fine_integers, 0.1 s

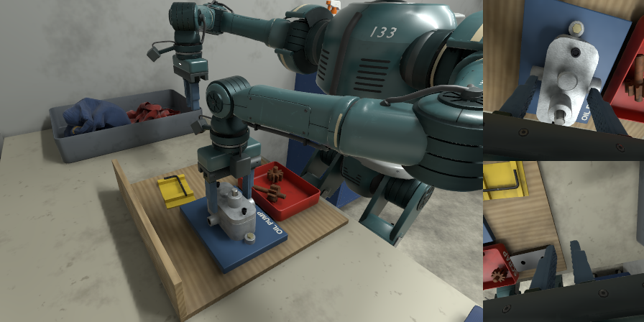R 386 -274 185, 0 -1 -100, 1 -100 1, 20. L 447 23 85, 0 1 -100, -100 -1 0, 70. Base. Camera 667 398 432, -47 -72 -51, -84 54 1
38628,-27376,18483,31343,167,-30,2037,44700,2340,8462,-22317,22019,15,6994,0,0,0

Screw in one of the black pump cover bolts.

38630,-27369,18490,31342,168,-29,2037,44706,2393,9518,-22314,22021,20,6994,-18,11,3
